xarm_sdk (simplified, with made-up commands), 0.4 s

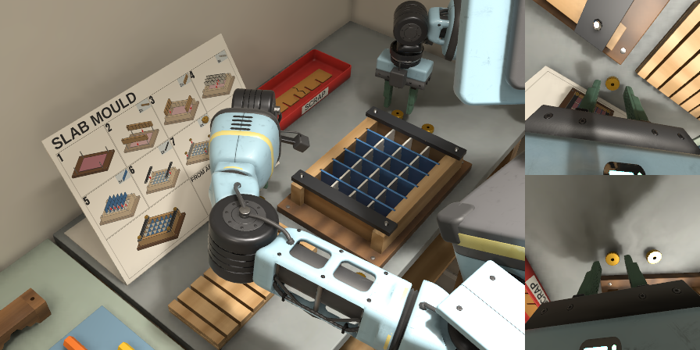R 601 -264 40, -1 0 -100, -94 -33 1, 42. L 608 148 41, -1 -1 -100, -51 86 -1, 42. Base. Camera -92 717 971, 55 -46 -70, -66 -75 -2
right.set_servo_cartesian([601.4, -264.1, 40.4, 179.6, 0.0, -70.8])
right.set_gripper_position(324)
left.set_servo_cartesian([608.1, 147.9, 40.7, -179.7, -0.5, -149.4])
left.set_gripper_position(324)
base.move(0.0, 0.0, 0.0)

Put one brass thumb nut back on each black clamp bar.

right.set_servo_cartesian([602.1, -263.0, 15.5, 179.6, 0.0, -70.9])
left.set_servo_cartesian([608.6, 148.8, 15.7, -179.6, -0.5, -149.4])
base.move(-0.1, 0.0, 0.0)
